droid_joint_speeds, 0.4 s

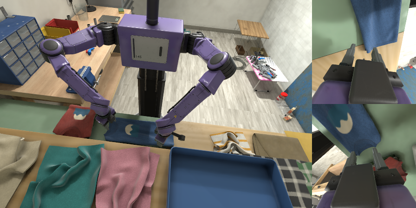R joints 93 46 64 107 -62 -83 17, 430 -178 898, -16 2 -99, 90 -42 -15, 51. L joints 107 19 42 88 -39 -68 -49, 487 129 893, -18 1 -98, -89 42 17, 51. Torso joints 824. Base. Camera 913 91 1686, -65 -2 -76, -11 99 6

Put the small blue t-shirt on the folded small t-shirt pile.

[0.04, 0.00, -0.09, 0.37, -0.38, 0.25, 1.04, 0.41, -0.10, -0.11, 0.15, 0.00, -0.16, -0.01, -0.44, 0.41, 0.007, 0.000, 0.000, 0.000]
